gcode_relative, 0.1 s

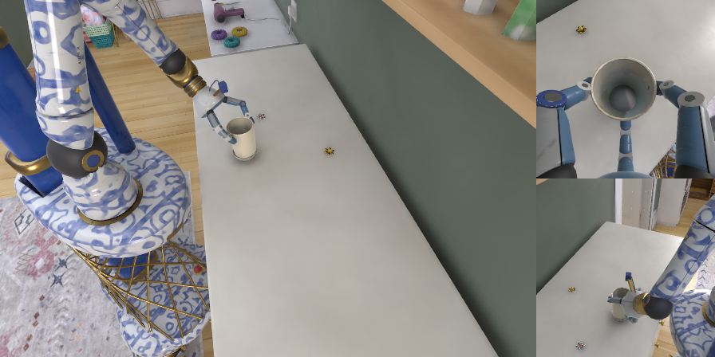R 227 346 87, 70 3 -71, -32 -88 -36, 73, tips 0 -51 147, 37 24 147, -33 19 146. Camera 692 -148 665, -39 52 -76, 84 55 -5

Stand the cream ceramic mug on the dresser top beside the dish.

G91 G1 X0.0 Y0.0 Z0.0 A0.0 B0.0 C0.0 S58.1
